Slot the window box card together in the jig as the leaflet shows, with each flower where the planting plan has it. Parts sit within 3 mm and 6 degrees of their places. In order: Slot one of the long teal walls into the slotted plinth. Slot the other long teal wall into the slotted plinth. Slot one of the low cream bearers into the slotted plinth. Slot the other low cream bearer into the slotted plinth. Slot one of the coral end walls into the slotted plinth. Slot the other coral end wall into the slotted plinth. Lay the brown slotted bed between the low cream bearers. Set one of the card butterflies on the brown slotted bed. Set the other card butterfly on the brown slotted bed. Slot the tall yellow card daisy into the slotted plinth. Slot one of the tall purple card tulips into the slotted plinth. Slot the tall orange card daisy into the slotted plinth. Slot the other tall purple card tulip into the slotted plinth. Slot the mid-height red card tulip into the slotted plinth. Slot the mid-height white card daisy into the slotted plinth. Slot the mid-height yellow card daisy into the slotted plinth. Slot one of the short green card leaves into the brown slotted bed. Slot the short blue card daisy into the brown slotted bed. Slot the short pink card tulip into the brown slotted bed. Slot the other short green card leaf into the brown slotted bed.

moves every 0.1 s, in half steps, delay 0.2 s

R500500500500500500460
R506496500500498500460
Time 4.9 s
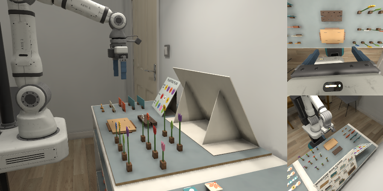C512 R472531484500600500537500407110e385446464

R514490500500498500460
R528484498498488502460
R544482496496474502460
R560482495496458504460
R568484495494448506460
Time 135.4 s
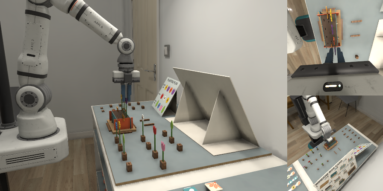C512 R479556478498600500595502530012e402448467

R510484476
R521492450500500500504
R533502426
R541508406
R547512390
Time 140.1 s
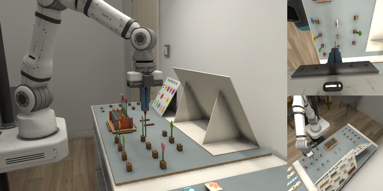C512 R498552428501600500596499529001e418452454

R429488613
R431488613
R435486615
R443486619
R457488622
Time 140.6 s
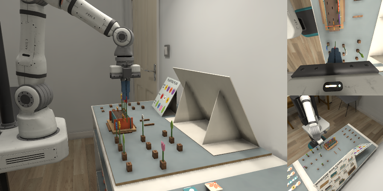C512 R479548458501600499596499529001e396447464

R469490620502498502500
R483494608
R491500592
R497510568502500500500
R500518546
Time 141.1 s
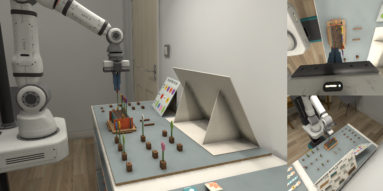C512 R468546488500600499595500530001e388446465

R502518524
R500512510
R500504502
hold
hold
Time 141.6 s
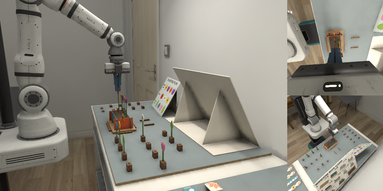C512 R468549499500600500595500530001e392447467

hold
R500500500
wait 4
R498502500
R496504498
R496506498
hold
R500504500
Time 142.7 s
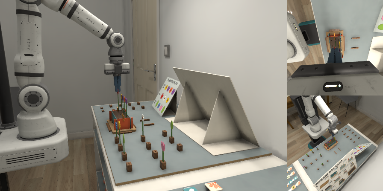C512 R467550499500600500595500530001e392447467

R500506500
R500506500
R502504500
hold
R500502500
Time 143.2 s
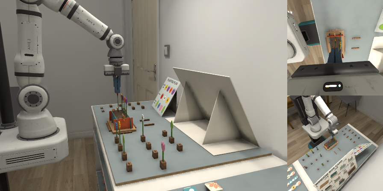C512 R467551499500600500595500530001e392447467

hold
hold
hold
R500502500
R500506500
R500512500
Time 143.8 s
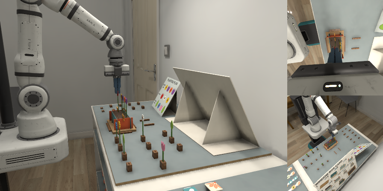C512 R467552499500600500595500530001e392447467

R500518500
R500528500
R500536500
R500536500
R500530500
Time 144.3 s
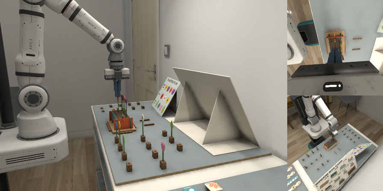C512 R467557499500600500595500530001e395447468

R500522500
R500514500
hold
hold
hold
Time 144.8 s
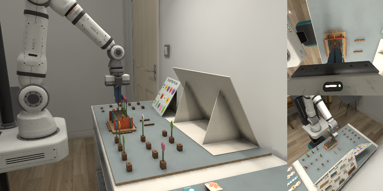C512 R467563499500600500595500530001e399447470

R500502500500500500510
R500502500500500500507
hold
hold
R500498500
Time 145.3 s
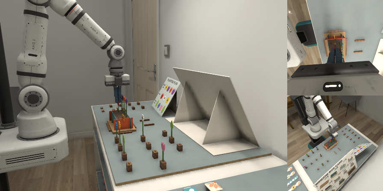C512 R467563499500600500595500530007e399447470

R500488500
R500480500
R500476500
R500478498
R498482486
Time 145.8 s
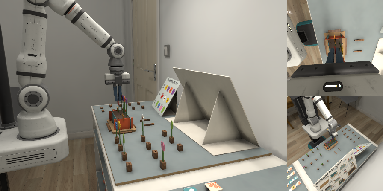C512 R467560499500600500595500530006e398447469

R496486468500500502510
R495492442
R497496418500500500500
R513500400
R535504390
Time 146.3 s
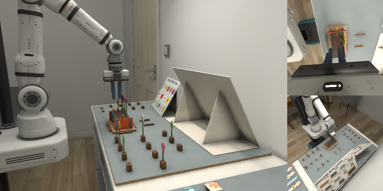C512 R466557490500600500595500530016e393447467

R561506393
R577504401
R581504409
R581504417
R573506429
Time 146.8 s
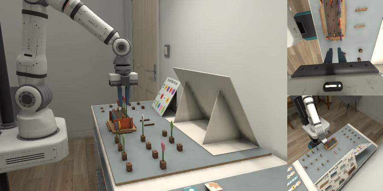C512 R480558463500600501595500530016e400447464

R561506443
R546508456498502498500
R532508468
R518508482
R508506492
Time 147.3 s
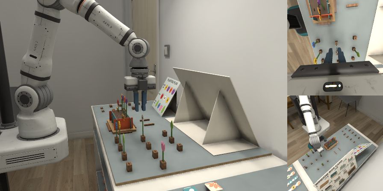C512 R496559448500600500596500529016e416451460

hold
R500500500
hold
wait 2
R500512500
R500526502
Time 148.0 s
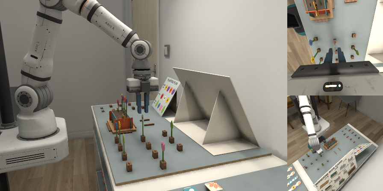C512 R497560446501600500596499529016e419452459

R500528502
R500520500
hold
hold
hold
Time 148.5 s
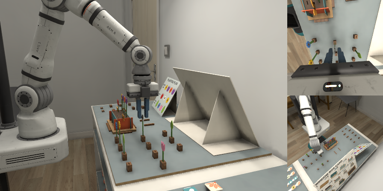C512 R497565446500600500596500529016e422453458

R500500500500500500484
hold
hold
hold
hold
hold
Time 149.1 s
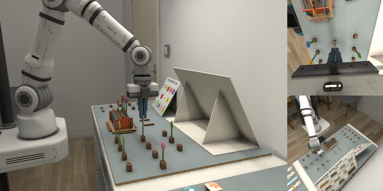C512 R497566446500600500596500529002e422453458

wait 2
R500484500
R500470500
R500466500
R498468502
R492466506
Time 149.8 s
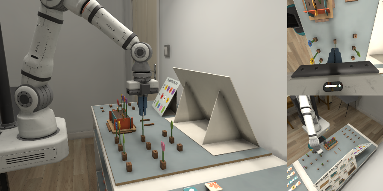C512 R497562446500600500596500529001e420453459

R476462512
R446462525
R422464543
R409464567
R411466589
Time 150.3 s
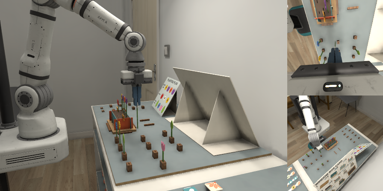C512 R489552450501600500596499529001e410449461

R433470609
R459472620
R479486612502498502500
R489500598
R493518570
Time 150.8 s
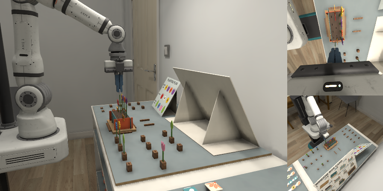C512 R472544476501600499596499529001e388446464

R498530542
R500528518
R500516506
R500506502
hold
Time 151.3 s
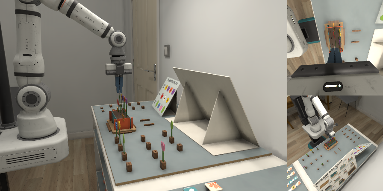C512 R471549489500600500595500530001e391447466

hold
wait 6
R498504500
R498506498
R498506498
R500504500
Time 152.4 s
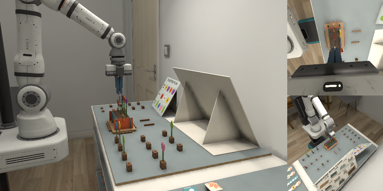C512 R470550489500600500595500530001e392447466

R500504500
R500504500
R500506500
R500506500
R500504500
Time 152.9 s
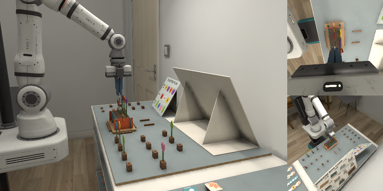C512 R470552489500600501595499530001e392447466

hold
hold
R500510500
R502520502498500502500
R502530502
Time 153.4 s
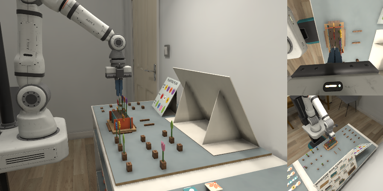C512 R470553489500600501595499530001e393447466

R502534502
R498534500
R500530500
R500522500
R500516498
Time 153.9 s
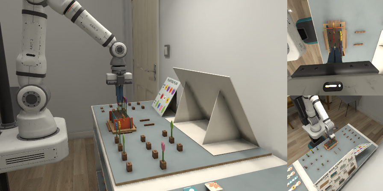C512 R470561489499600500595501530001e398447468

hold
hold
hold
R500502500500500500510
R500502500500500500507
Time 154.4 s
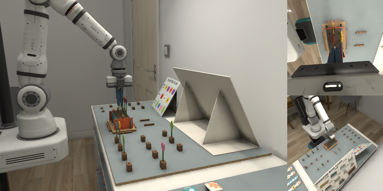C512 R470563489499600500595501530001e400447468

hold
hold
hold
R500490500
R500480500
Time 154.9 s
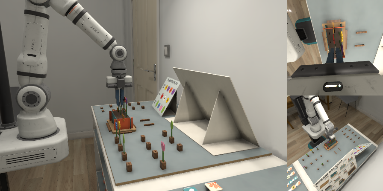C512 R470564489499600500595501530006e400448468

R500476500
R500478496
R502482482
R504486460500500500510
R507492428
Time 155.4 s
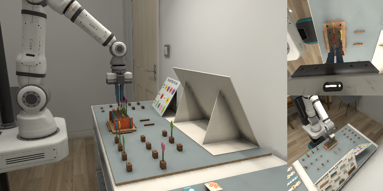C512 R471559488499600500595501530006e397447468

R509496400
R511500378
R513502368
R513502364
R513502366498502498500
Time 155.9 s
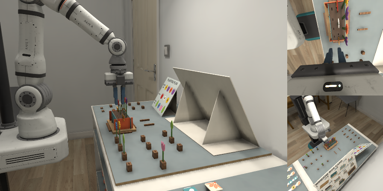C512 R473557465499600501595500530016e396447465

R511504378
R509506396
R509508420
R507510442
R502510466
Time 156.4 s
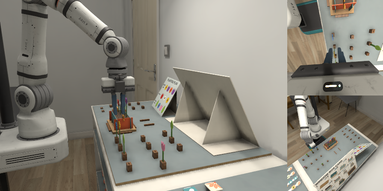C512 R476558434500600501596500529016e402448459

R502506484
R502502496
hold
hold
hold
hold
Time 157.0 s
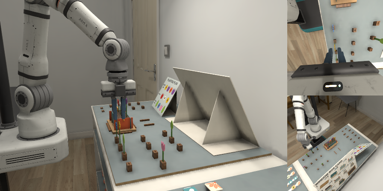C512 R477560427500600500596500529016e405449456

R500514498
R500528498
R500528498
R498520500
R498510500
hold
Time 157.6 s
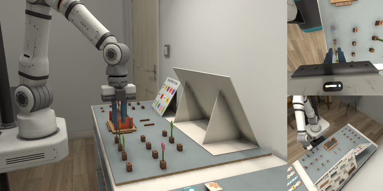C512 R477564427500600500596500529016e408449455

hold
R500500500500500500484
hold
hold
hold
hold
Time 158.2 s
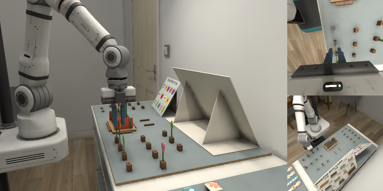C512 R477566427500600500596500529015e409449455

hold
hold
hold
R500484500
R500470500
R500466500
